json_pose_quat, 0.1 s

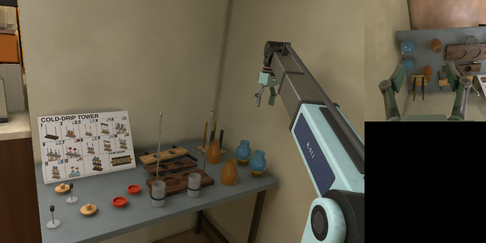R 684 -422 1178, 0 0 -100, 1 100 0, 75. Camera -78 466 1433, 81 -50 -32, -50 -86 9
{"arm": {"position": [0.684, -0.422, 1.178], "rotation": [0.002, -0.006, -1.000, 0.000], "gripper": 0.075}}

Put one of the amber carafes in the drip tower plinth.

{"arm": {"position": [0.723, -0.418, 1.119], "rotation": [-0.002, -0.036, -0.999, 0.001]}}
